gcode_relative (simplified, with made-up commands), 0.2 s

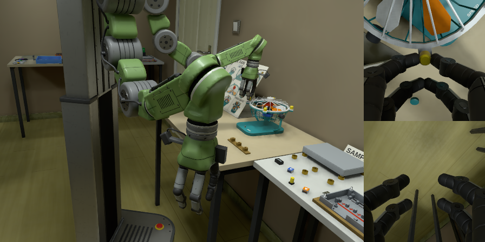R 353 -519 154, 0 0 -100, 34 94 0, 35, tips 19 -26 146, 18 25 147, -18 25 147, -18 -25 146. L 523 372 153, -6 3 -100, -43 -90 0, 10, tips 18 13 146, 18 -12 146, -18 -5 145, -18 6 145. Base. Camera 373 -1008 516, -11 93 -36, 99 14 5

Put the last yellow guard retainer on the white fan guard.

T1 G91 G1 X0.0 Y0.0 Z0.0 A0.0 B0.0 C0.0 S35.1
T2 G91 G1 X-1.4 Y1.2 Z-3.0 A0.0 B0.0 C0.0 S0.0
